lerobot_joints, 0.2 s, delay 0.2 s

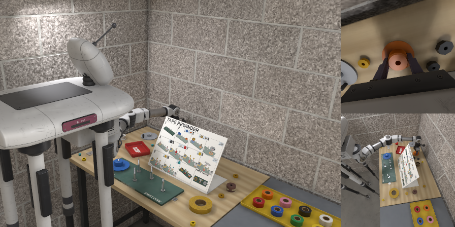R joints -40 89 97 49 87 84 -9, 899 185 23, 0 0 -100, 0 -100 0, 49. Torso joints 637. Base. Camera -584 -1128 996, 69 62 -36, 68 -73 3
{"j1.pos": -39.9, "j2.pos": 88.6, "j3.pos": 97.1, "j4.pos": 48.7, "j5.pos": 86.5, "j6.pos": 83.5, "j7.pos": -8.7, "grip.pos": 45, "t1.pos": 636.7, "forward.pos": 0.0, "left.pos": 0.0, "turn_left.pos": 0.0}

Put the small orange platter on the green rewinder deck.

{"j1.pos": -42.3, "j2.pos": 94.2, "j3.pos": 94.7, "j4.pos": 54.4, "j5.pos": 84.0, "j6.pos": 88.4, "j7.pos": -11.6, "grip.pos": 36, "t1.pos": 636.8, "forward.pos": 0.0, "left.pos": 0.0, "turn_left.pos": 0.0}
